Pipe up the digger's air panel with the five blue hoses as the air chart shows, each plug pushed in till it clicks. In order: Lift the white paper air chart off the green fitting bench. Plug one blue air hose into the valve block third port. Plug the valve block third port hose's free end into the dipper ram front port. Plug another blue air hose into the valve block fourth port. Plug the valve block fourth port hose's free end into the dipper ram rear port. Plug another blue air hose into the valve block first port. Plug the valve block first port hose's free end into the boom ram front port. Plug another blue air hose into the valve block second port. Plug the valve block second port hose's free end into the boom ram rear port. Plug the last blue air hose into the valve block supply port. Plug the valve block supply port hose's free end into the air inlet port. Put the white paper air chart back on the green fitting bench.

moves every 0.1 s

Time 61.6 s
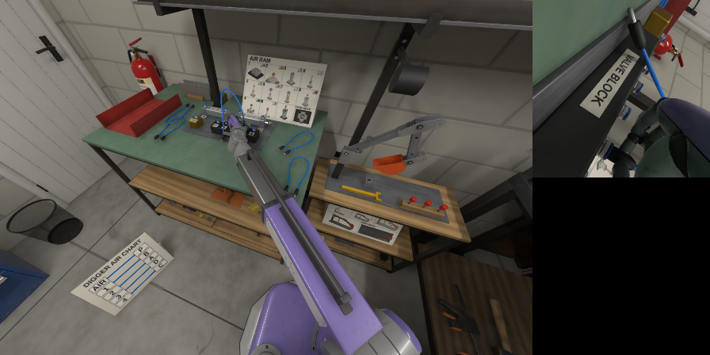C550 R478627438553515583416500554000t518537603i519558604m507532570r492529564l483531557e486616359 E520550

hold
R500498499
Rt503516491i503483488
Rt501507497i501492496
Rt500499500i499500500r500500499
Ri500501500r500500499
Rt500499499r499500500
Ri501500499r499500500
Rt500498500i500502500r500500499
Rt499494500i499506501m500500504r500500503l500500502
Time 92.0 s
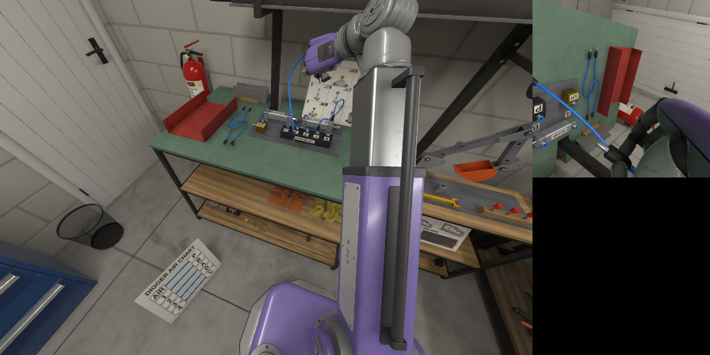C550 R538554396524550583404527512000t518536604i519559605m507532569r492528563l483531556e552535334 E520550

hold
hold
hold
hold
Rt500508494i502489493m500500501
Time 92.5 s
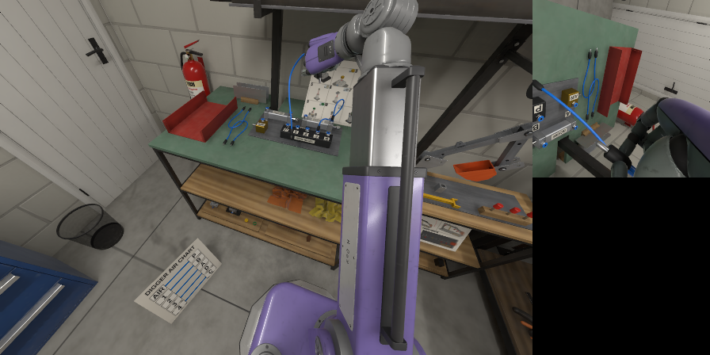C550 R538554396524550583404527512000t518536604i519559605m507532569r492528563l483531556e552535334 E520550

hold
hold
hold
hold
hold
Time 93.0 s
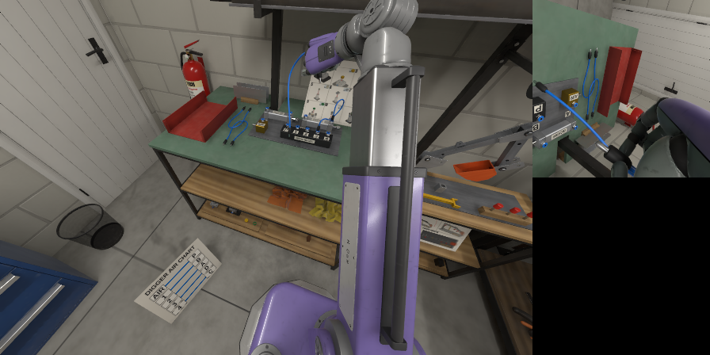C550 R538554396524550583404527512000t518536604i519559605m507532570r492528563l483531556e552535334 E520550

hold
hold
hold
hold
hold
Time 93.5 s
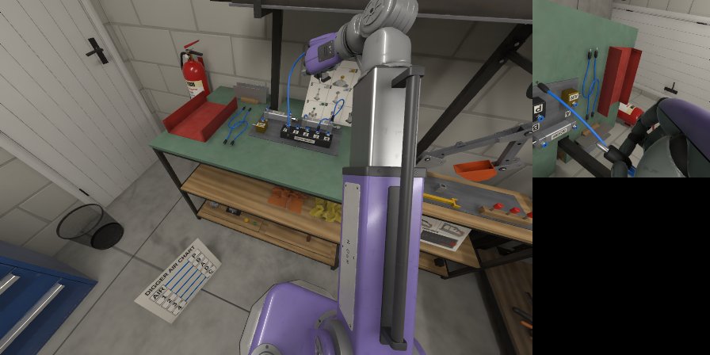C550 R538554396524550583404527512000t518536604i519559605m507532570r492528563l483531556e552535334 E520550

hold
hold
hold
hold
hold
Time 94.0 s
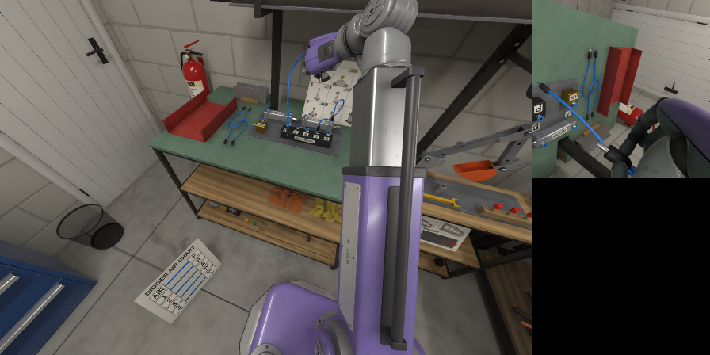C550 R538554396524550583404527512000t518536604i519559605m507532570r492528563l483531556e552535334 E520550

hold
hold
hold
hold
hold
hold
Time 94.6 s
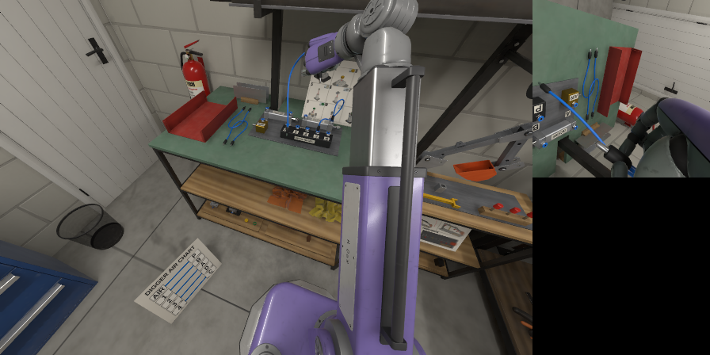C550 R538554396524550583404527512000t518536604i519559605m507532570r492528563l483531556e552535334 E520550

hold
hold
hold
hold
hold
hold
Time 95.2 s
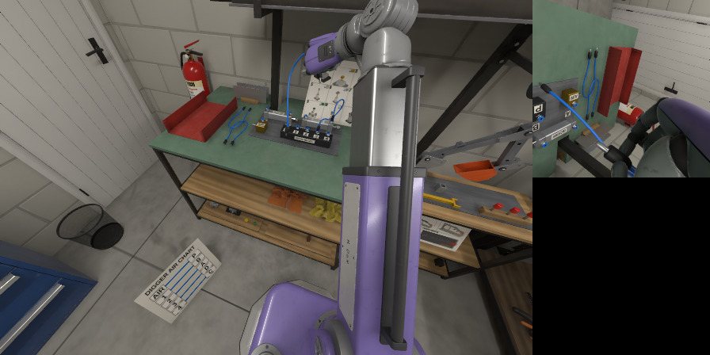C550 R538554396524550583404527512000t518536604i519559605m507532570r492528563l483531556e552535334 E520550

hold
hold
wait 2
R504500500
R508502500
R513505501
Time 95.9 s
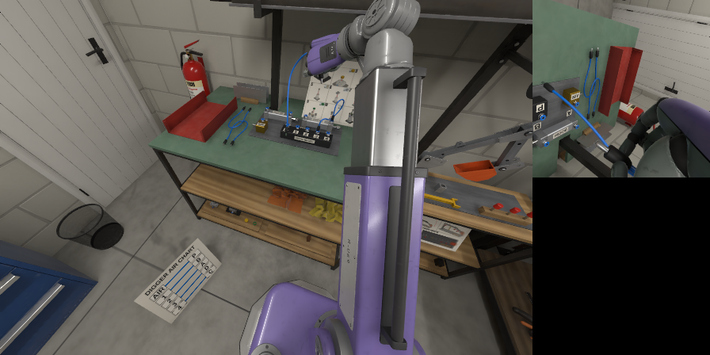C550 R540555396524550583404527511000t518536604i519559605m507532570r492528563l483531556e553535334 E520550

R518508502
R522510503
R525512503
R524513502
R522516501t500507495
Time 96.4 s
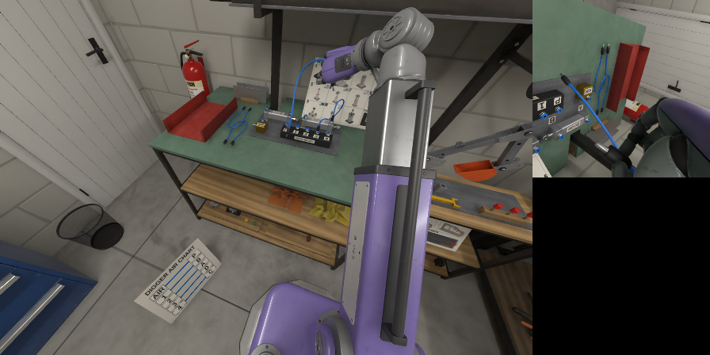C550 R552561398524550583404527511000t518536604i519559605m507532570r492528563l483531556e563541336 E520550

R518522501
R513529501
R507536501501499500500
R502542503503498501500
R501547506506497502500
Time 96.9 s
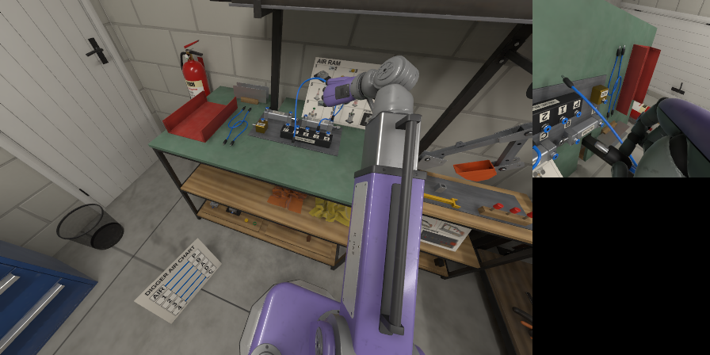C550 R556581400522547585404525510000t518536604i519558605m507532570r492528563l483531556e568557335 E520550

R503550508509496504500t501510494i503487492r500501500
R506552509512497506500t501512492i503485490
R510551509514499506500t501514491i504484489
R513547512514501506500t501516489i504482487r500500499
R516539516513503506500t502518487i505481485
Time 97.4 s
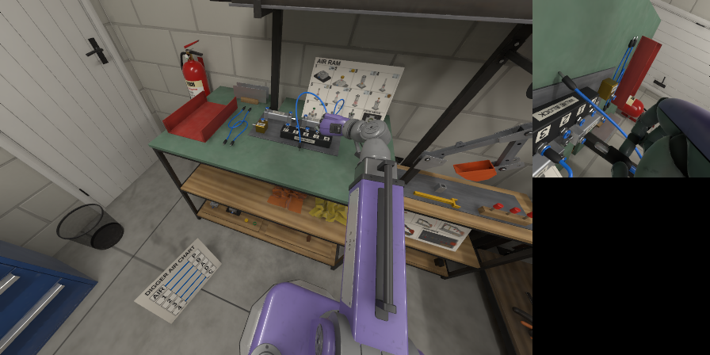C550 R561607407516528595402513513000t518536604i519558604m507532570r492529564l483531556e573590334 E520550

R517529523511505506500
R517521529509507505500
R518517533507508504500t502519486
R518515533506509504500
R516511529504509503500
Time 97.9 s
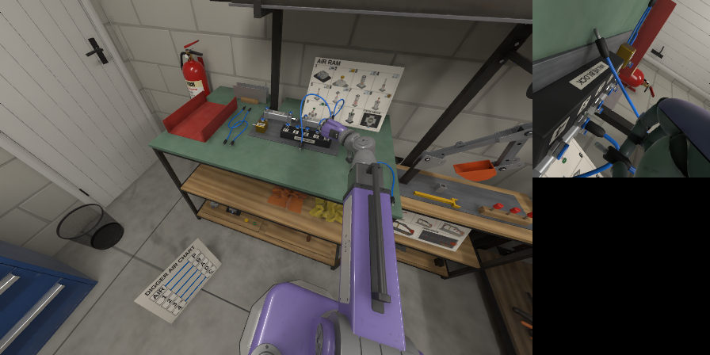C550 R570618423527517595404501527000t518536605i519557603m507532570r492529564l483531556e577608344 E520550

R513508523502507501500
R509505516501505501500
R505502510501504501500
R502500504t502517486i504484488
Rt501513490i503488492m500500499r500500498l501500500
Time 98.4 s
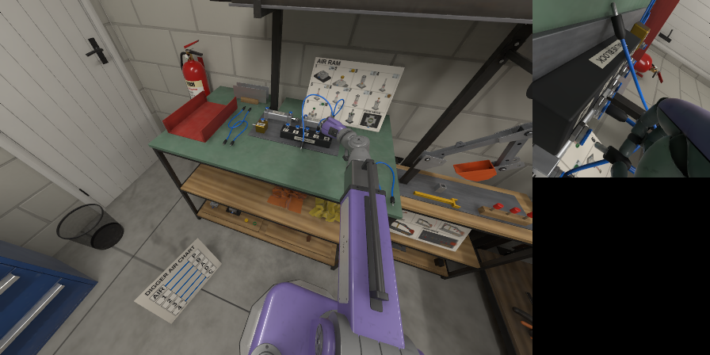C550 R575615434532516593405500533000t518536605i519557603m507532570r492529564l483531556e580606354 E520550

Rt501508493i502492496
hold
hold
Rt500508493i501490494r499500499
hold
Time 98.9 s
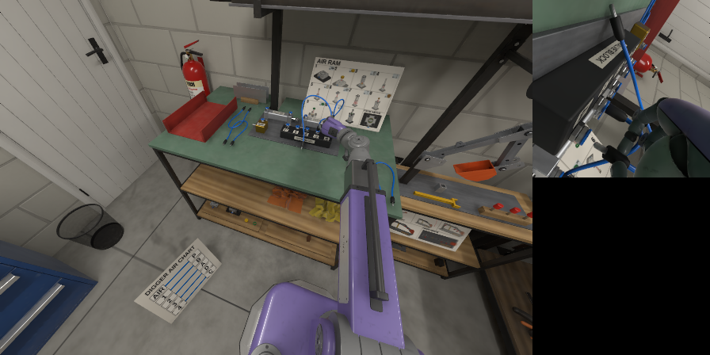C550 R574621430534516593406500534000t518536605i522558605m507532569r492529563l483531556e577611350 E520550

hold
hold
hold
hold
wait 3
Rt502509493m500500501l501500501
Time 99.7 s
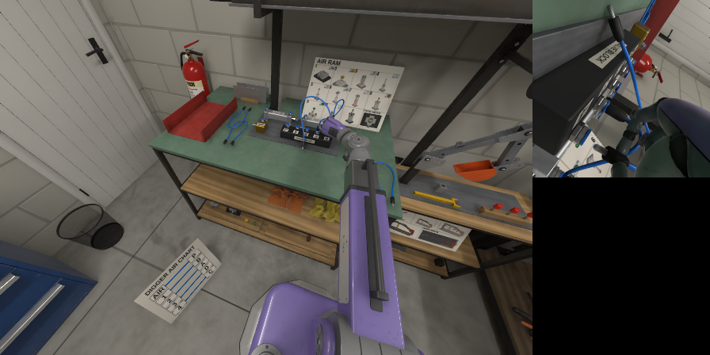C550 R574620430534516593406500534000t518536605i523558604m507532569r492529563l483531556e577611350 E520550

hold
hold
hold
hold
hold
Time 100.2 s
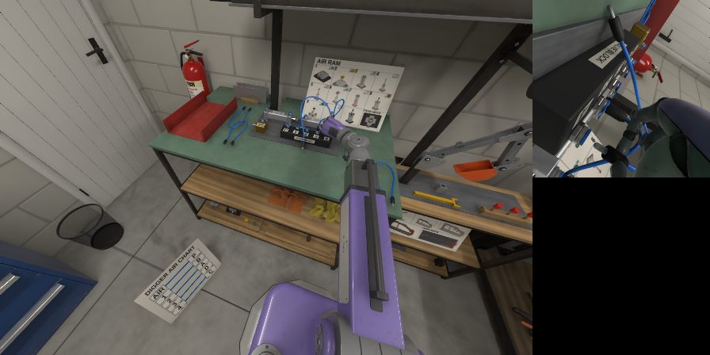C550 R574620430534516593406500534000t519536605i523558604m507532570r492529563l483531556e577611350 E520550

hold
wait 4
Rt502509492
hold
hold
hold
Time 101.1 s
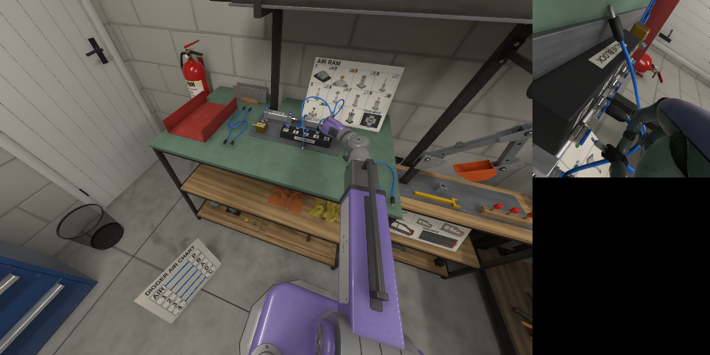C550 R574620430534516593406500534000t520536604i523558604m507532570r492529563l483531556e577611350 E520550

hold
hold
hold
hold
hold
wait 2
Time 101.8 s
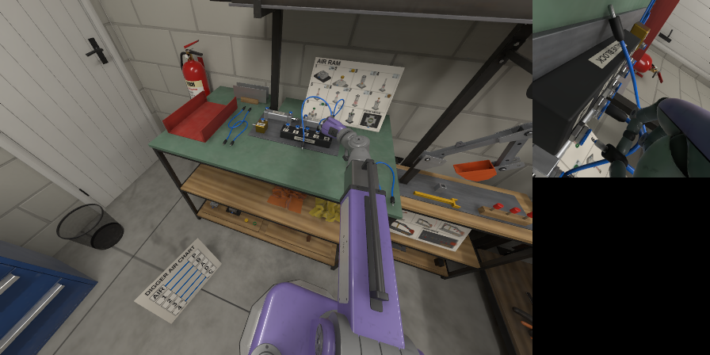C550 R574620430534516593406500534000t520536604i523558604m507532570r492529563l483531556e577611350 E520550

R501499500502500501500
R501500500504500503500
R502502501506500505500
R503503501506500505500
R502504500504500503500
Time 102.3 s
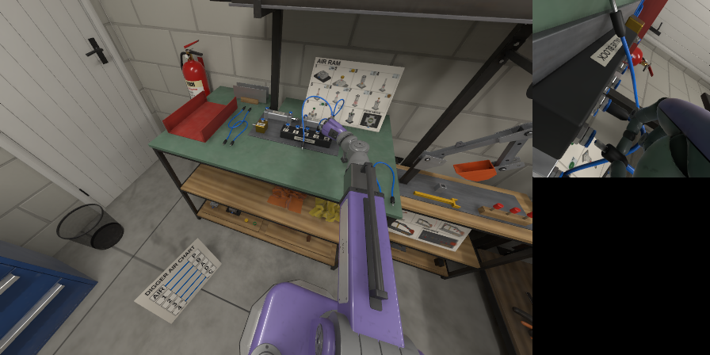C550 R574622431533511594406491534000t520536604i523558604m507532570r492529563l483531556e578616350 E520550

R501505499
R501504499
R501503499
Rt502511492i499488493
Rt502513490i499486491
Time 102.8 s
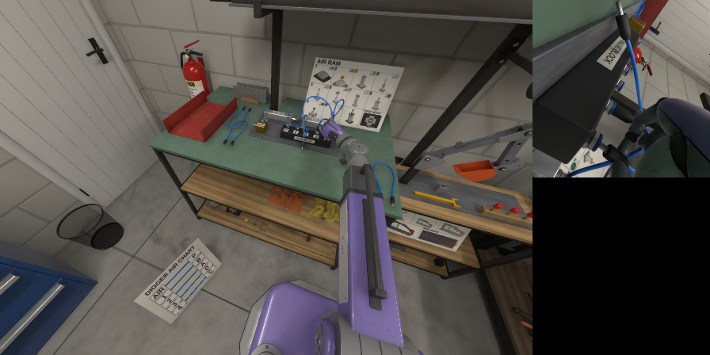C550 R574623431533510594406490534000t519536604i519558604m507532570r492529563l483531556e578618350 E520550

Rt503515489i501485491
Rt503517487i503485491
Rt503519485i503483489
R500501499t503520484i504483488
R499502496499500501500
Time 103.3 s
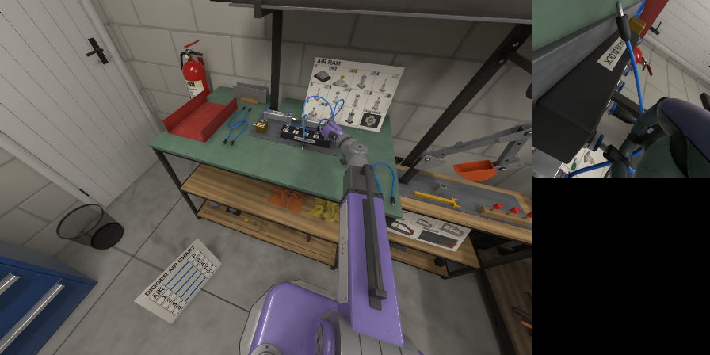C550 R574624430533510594406490534000t519536605i519557604m507532570r492529563l483531556e578618350 E520550

R499503494
R499505495
R500506498
R500506499
R501507499
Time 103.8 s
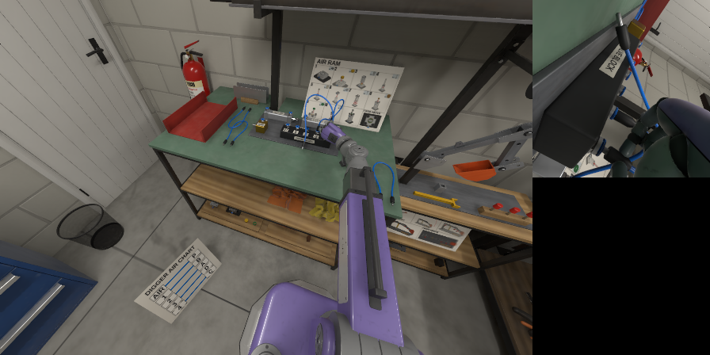C550 R574625429532511594406490534000t518537605i519557604m507532570r492529563l483531556e578619349 E520550

R500507500
R500508500
R500508500
hold
R500505500
R500504501
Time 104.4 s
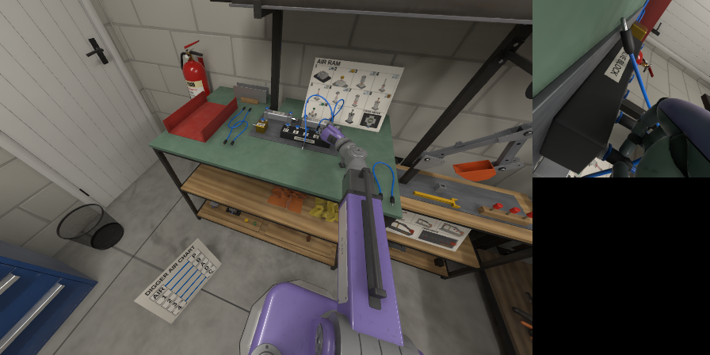C550 R574627429533511594406490534000t517537605i519558604m507532570r492529563l483531556e578621349 E520550

R500501501t503518486i505481485
R500498500
R500496500
R500494500
hold
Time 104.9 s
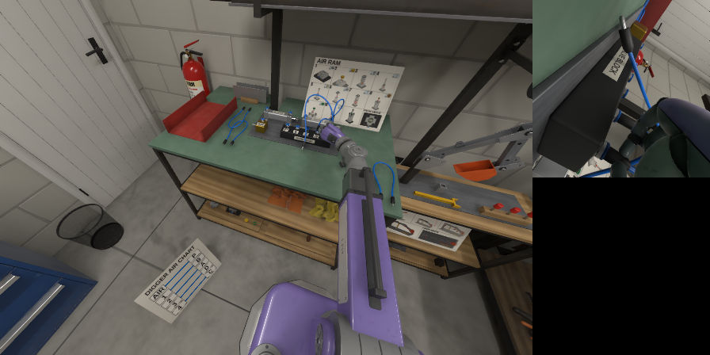C550 R575620433531511594406491532000t519536605i519557604m507532570r492529563l483531556e580614352 E520550

hold
hold
hold
R500498498500500500500
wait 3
R500499499500500500500
hold
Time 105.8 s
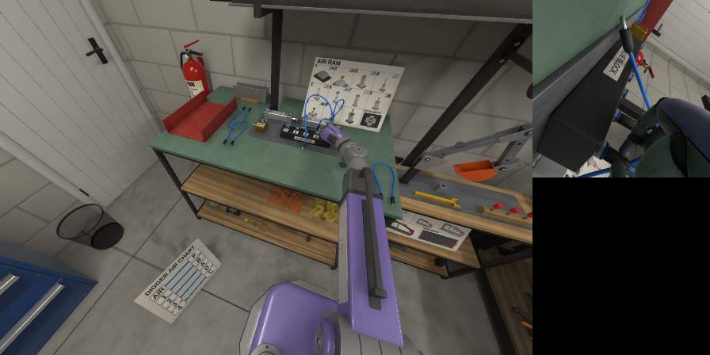C550 R575620433531511594406491532000t519536605i519557604m507532570r492529563l483531556e580614352 E520550

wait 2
R500499499500500500500
hold
Rt500519485
hold
Rt500516489i503485489l500500501
Rt500506496i501494496r500500499
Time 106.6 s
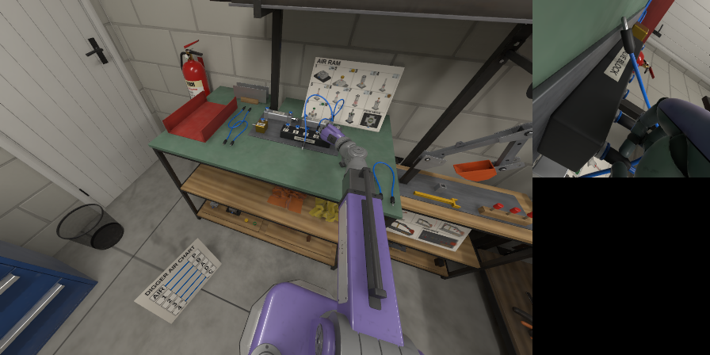C550 R575621433531511594406492532000t518536605i519557604m507532570r492529563l483531556e580614352 E520550

Rt501500500i499500500r501500500l501500500
Rt501499500i500501500r501500500l501500500
Rt501499500r499500500
Rt500499500i500501500r499500500
Rt500497500i499502501
Rt499493499i499507501m500500503r500500503l500500502
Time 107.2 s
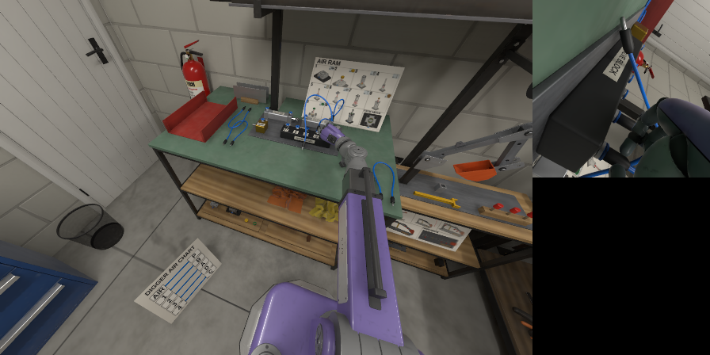C550 R574626429533511594406491534000t519533606i519560605m507532570r492529564l483530556e578620348 E520550

Rt499492500i498509501m500499507r500501507l500500505
R501499499t499497499i499506500m500502510r500501505l500501509
Rt500501499i500501500m500502506r499502509
Rm500501504r499501503l500501505
Rm500503505r500501503
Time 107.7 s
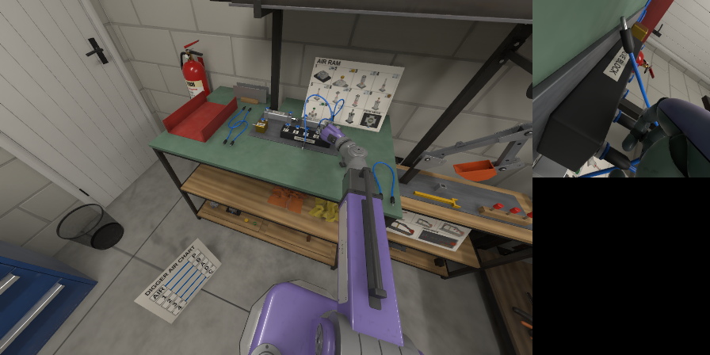C550 R574626429533511594406491534006t518529604i518567605m507533580r491530574l482531565e578620348 E520550

Ri500499500r500501503l500501502
Rm499503504l500501502
Rm499501503r500501503l500501505
Rr500500502
R499497497500500501500l500500502
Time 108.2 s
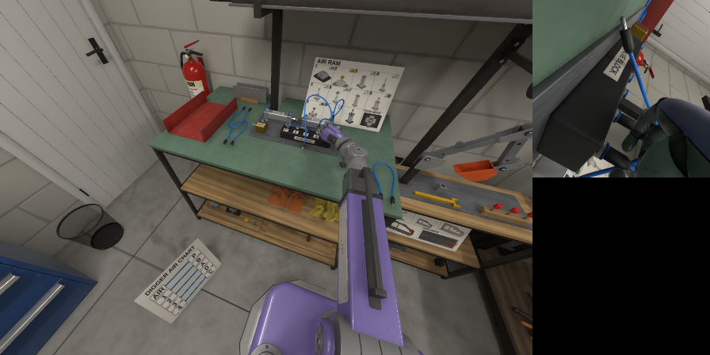C550 R574626429533511594406491534007t518529604i518566605m506536586r492531578l482532570e578620348 E520550

R498494494499500502500m500500501l500500502
R495492489l500500501
R493490484499499501500
R488482481497497501500
R483475480494494502500
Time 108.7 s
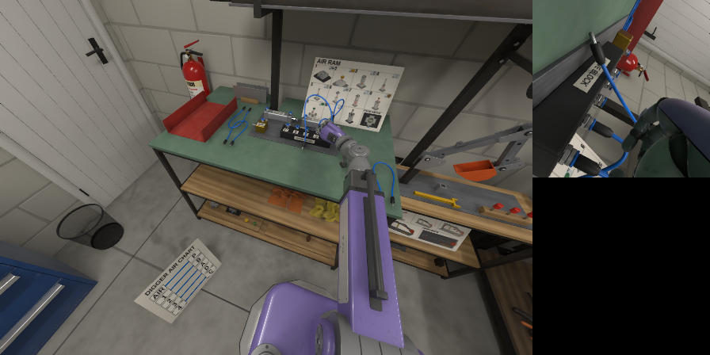C550 R570614425528516595405490530007t518529604i518566605m506536586r491531579l482532570e578609347 E520550

R478473479487492504500
R477475476480491505500
R482488472474494505500
R488502468469498505500
R497514469471503504500
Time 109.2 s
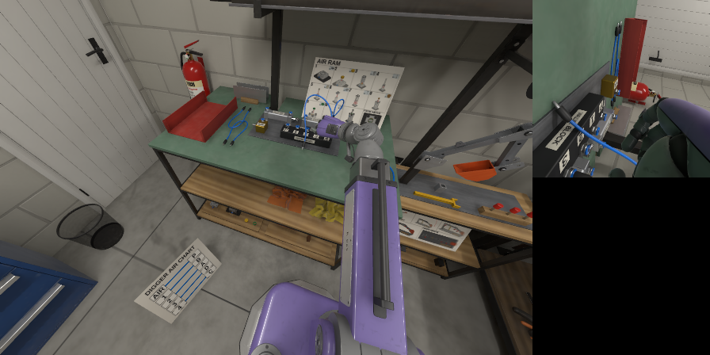C550 R559616406518556581404494526007t518529604i518566605m506536586r491531579l482532570e572594337 E520550

R503521473475506503500
R504520480481505502500
R504514487488504501500
R502507493494502500500
hold
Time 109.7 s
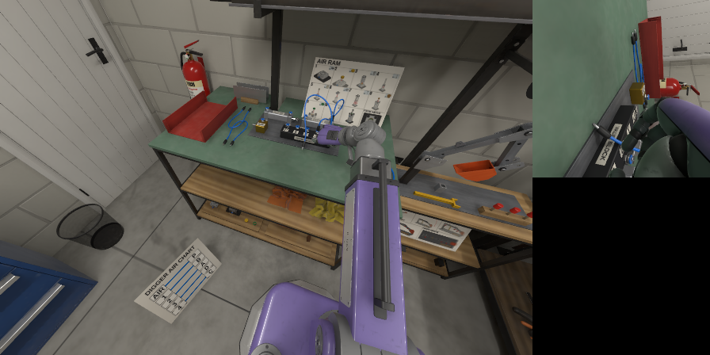C550 R561624398523574563406500534007t518529604i518566605m506536586r491531579l482532570e571592336 E520550

hold
R497500502502500502500t500499500i500501500
R493501505504501504500t500498500i500502500
R486504509507501508500
R480506512510502512500
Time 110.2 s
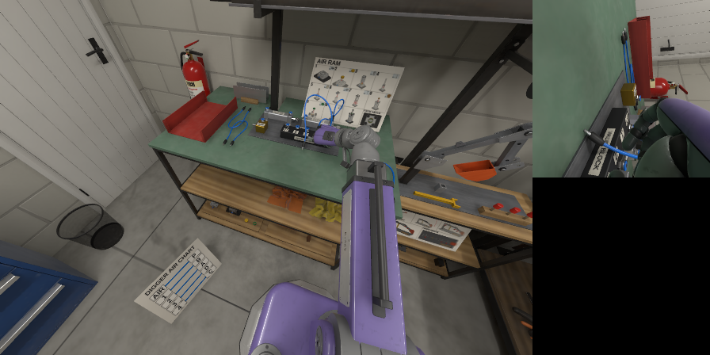C550 R556626401517571568407489534009t518528604i518568605m506536586r491531579l482532570e570595336 E520550

R478506514512503514500
R479506513512503514500
R485505510509503511500
R491503506506502508500
R496501502504501504500
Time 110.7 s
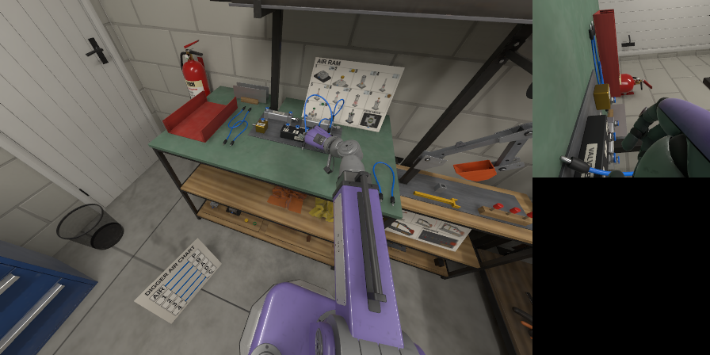C550 R547628407507562578413466536010t518528604i518568605m506536586r491531579l482532570e565607336 E520550

hold
hold
hold
R501502502497497500500
R500505505493493500500
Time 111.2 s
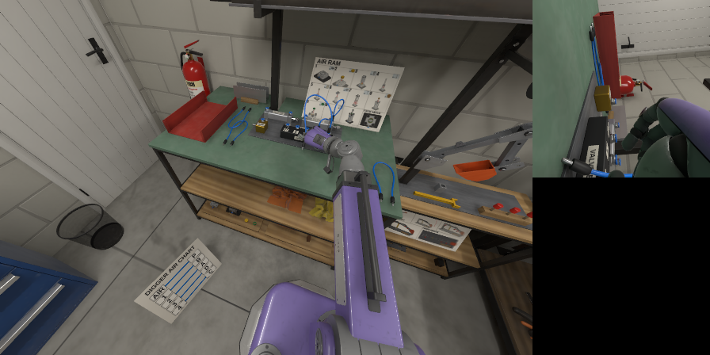C550 R546629408505564577412466534010t518528604i518568605m506536586r491531579l482532570e566608337 E520550

R499509510488488500500
R499513514483483500500
R499516516481480499500
R499517517481480499500
R499515515484484500500
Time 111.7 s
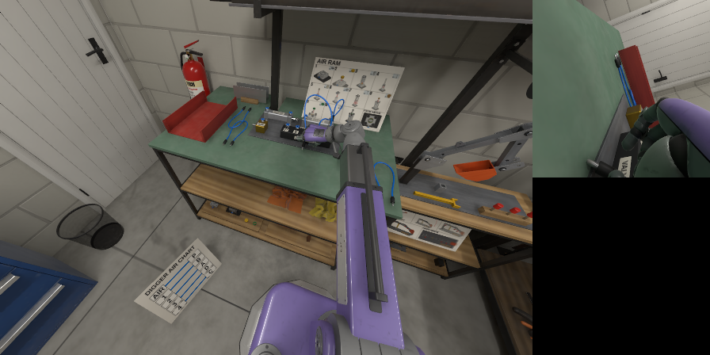C550 R544638415485584552404475513010t518528604i518568605m506536586r491531579l482532570e574604361 E520550

R499512513488489500500
R499509511494494500500
R499508509
R499505505
R500502503500500500500
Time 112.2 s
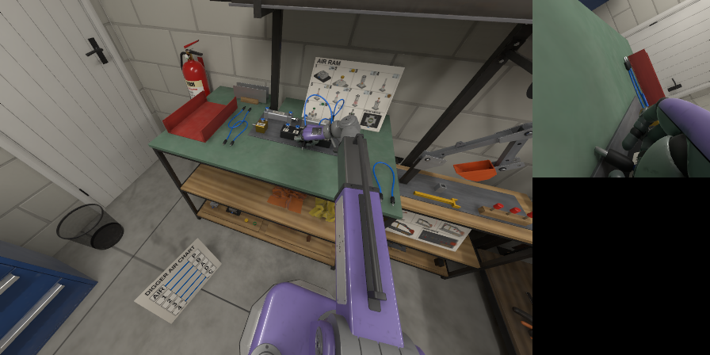C550 R545638424481588543403476506010t518528604i518568605m506536586r491531579l482532570e578601379 E520550

hold
hold
hold
Rr500500499
hold
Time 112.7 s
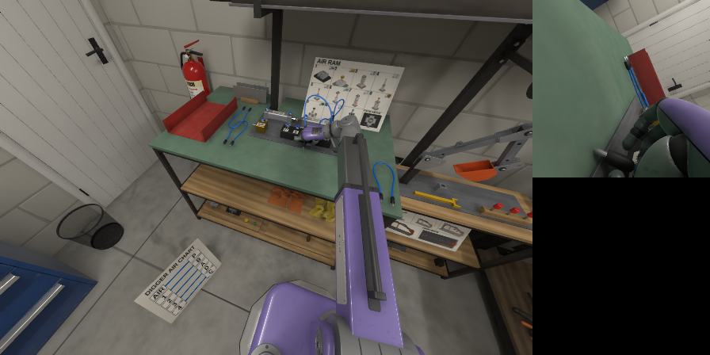C550 R544643420482588544403476507010t518528604i518568605m506536586r492531578l482532570e576607375 E520550

hold
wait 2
Rt500503500i500497500
R500500499t499505500i500495499
Ri500495499
Rt500503500i501495499
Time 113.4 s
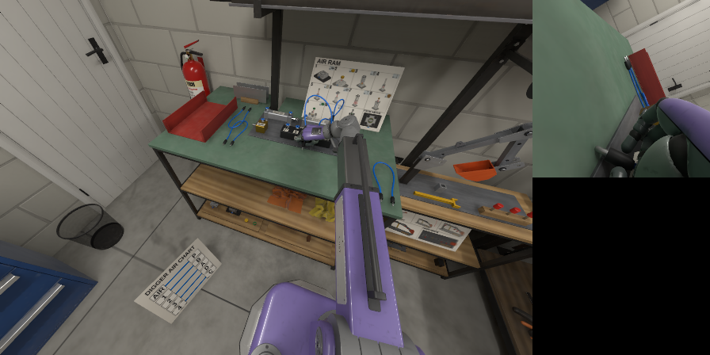C550 R543643420482588544403476507003t517532604i518563605m506536586r492531578l482532570e576607375 E520550

Ri500495499
Rt500502500i500495499
Rt500503500i501496499
Rt500502499
Rt501510494i502490494m500499497r500499497l501500498
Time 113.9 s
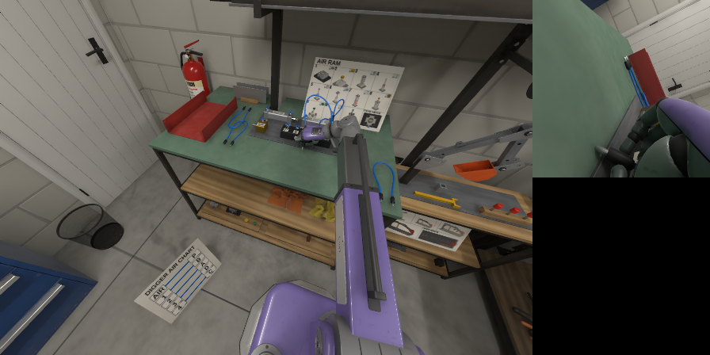C550 R543643420482588544403476507000t517533604i519559604m506536586r492531578l482532570e576607375 E520550

Rt502518489i503483488m500498496r500499496l501499496
Rt503521487i504481486m500498496r500499496l502499496
Rm501498496r500499496l502499496
Rm501498496r500499496l501499496
Rm500499496r500499496l501499496
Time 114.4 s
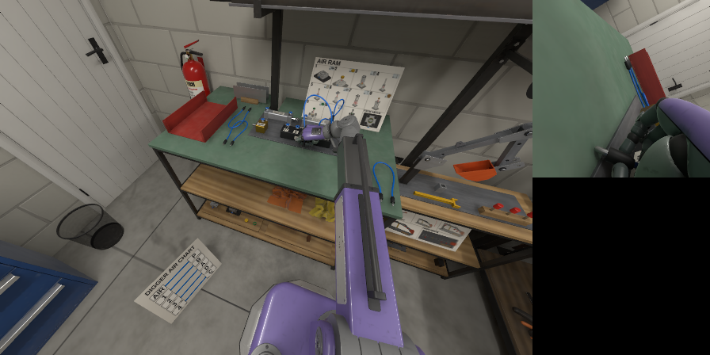C550 R545638424481588543403476506000t517536604i519557603m507533580r492530572l483530563e578601379 E520550

Rt503520487m500499496r500499496l501499496
Rm500499496r500499496
Rt503520486m500499496r500499496l500500498
Rm500499496r500499496
R500498500
R500494500m500500497r500500496l500501499
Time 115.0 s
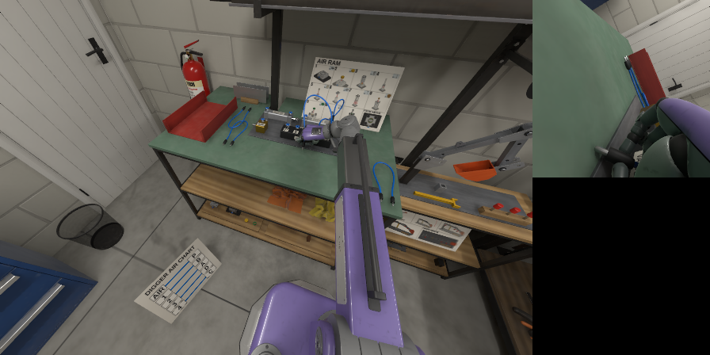C550 R545638424481588543403476506000t517536604i519558604m507532573r492528567l483530559e578601380 E520550

R500490499499501499500
R498486500497504495500
R494482501495508491500i504481485m500501498r500500497l501501500
R490480503493513486500
R487478505492518481500
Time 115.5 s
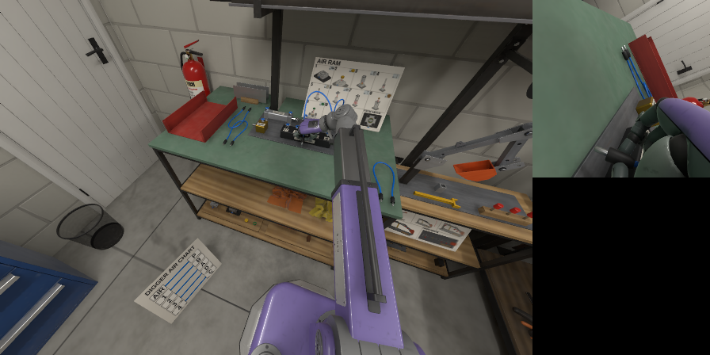C550 R543631425498593538402490519000t517536604i519557604m507532570r492528564l483531557e569590380 E520550

R486472507494523478500
R488466509499526478500
R492462511505527480500
R498465516509526483500
R506475523512523485500
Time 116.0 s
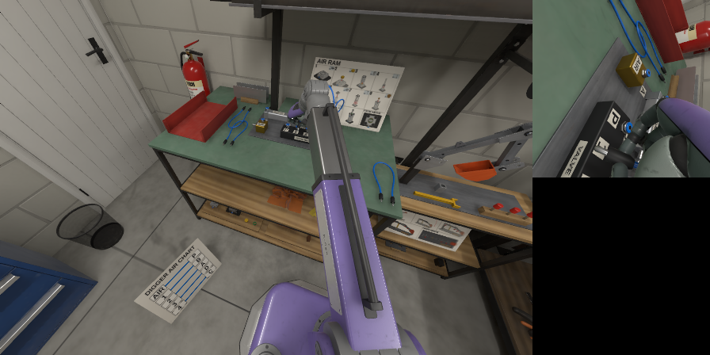C550 R538619427546584527425521562000t517536604i519557604m507533570r492528564l483531557e540577375 E520550

R514486532514520486500
R521495540516516486500
R522501545518513486500
R520501547520510486500
R516502547520507486500
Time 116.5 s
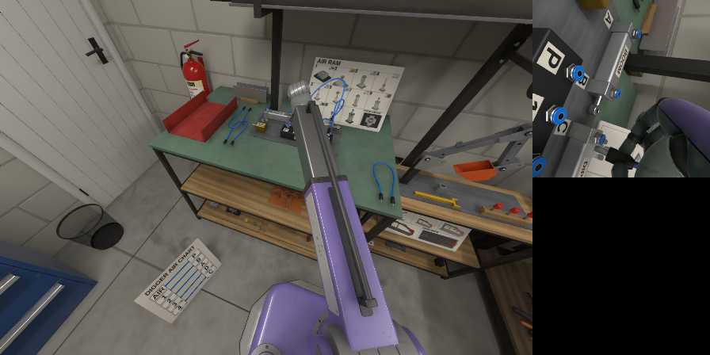C550 R550610453572561532450513586000t517536605i519557604m507533570r492528564l483531557e533578390 E520550

R512504542518504487500
R509507534515502490500
R506511522510500493500
R505513512506499496500
R505510505
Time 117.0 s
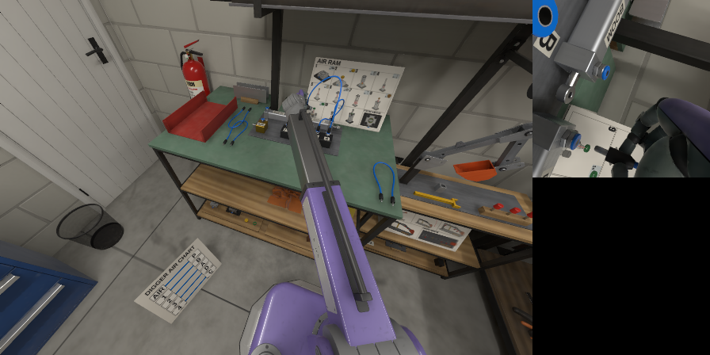C550 R554614470581542541455500589000t517536605i519557604m507533570r492528564l483531557e531593400 E520550

R504506501
hold
hold
hold
hold
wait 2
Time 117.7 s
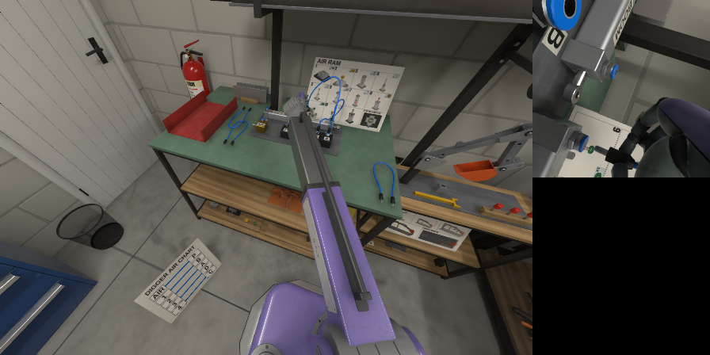C550 R555616470581541542454500589000t517536605i519557604m507533570r492528564l483531557e532595401 E520550

R501501499500497499500
R501504499501495499500
R501506499501496500500
R501507499500497500500
R501506499
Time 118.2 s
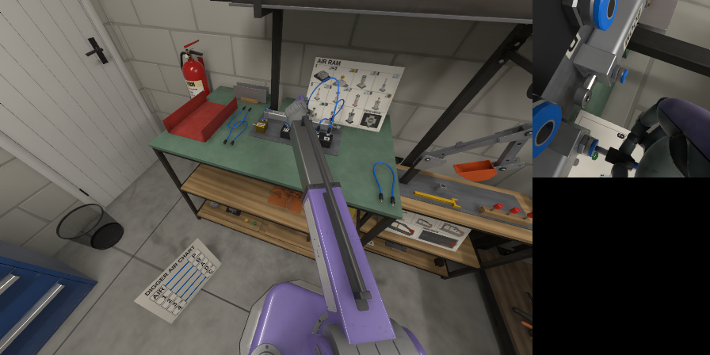C550 R555619471579540547449500586000t517536605i519557604m507533570r492528564l483531557e534598399 E520550

R501504499
hold
hold
R501500499
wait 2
R501502499
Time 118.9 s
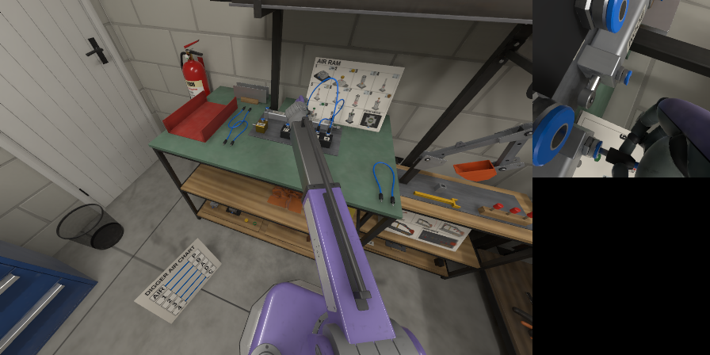C550 R554625467579540546450500587000t517536605i519557604m507533570r492528564l483531557e532604396 E520550

R502504498
R502504498
R502505498
R502506498
R502507499
